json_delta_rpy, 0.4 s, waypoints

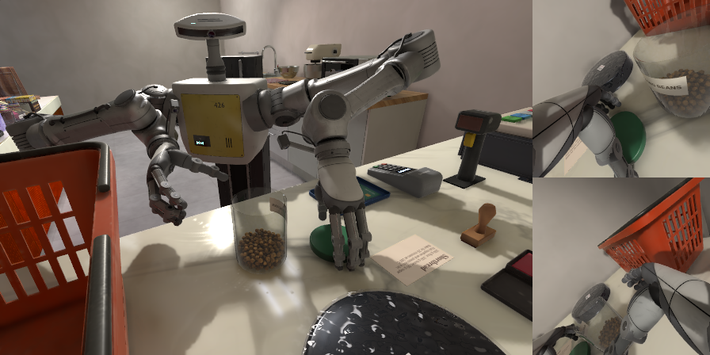R 564 213 123, 10 93 -35, 99 -10 0, 104, tips 8 -17 129, 25 118 131, 7 119 132, -11 120 128. L 518 437 22, 0 0 -100, -91 -42 0, 104, tips 8 17 128, 25 -115 133, 7 -121 132, -12 -117 129. Camera 930 447 349, -85 -27 -44, -29 96 -3

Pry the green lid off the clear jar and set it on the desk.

{"right": {"position": {"x": -0.3, "y": -0.2, "z": 0.2}, "thumb": {"thumb_x": 0.4, "thumb_y": -0.1, "thumb_z": 0.0}, "index": {"index_x": -0.1, "index_y": 0.1, "index_z": -0.1}, "middle": {"middle_x": -0.1, "middle_y": 0.2, "middle_z": 0.0}, "ring": {"ring_x": 0.1, "ring_y": 0.2, "ring_z": 0.2}}, "left": {"position": {"x": -4.7, "y": 8.0, "z": 68.5}, "rotation": {"roll": 0.0, "pitch": 0.1, "yaw": -0.1}, "thumb": {"thumb_x": -0.1, "thumb_y": -1.1, "thumb_z": 0.6}, "index": {"index_x": 0.0, "index_y": -2.8, "index_z": -0.7}, "middle": {"middle_x": 0.0, "middle_y": 2.0, "middle_z": 0.0}, "ring": {"ring_x": 0.0, "ring_y": -2.2, "ring_z": -1.2}}}
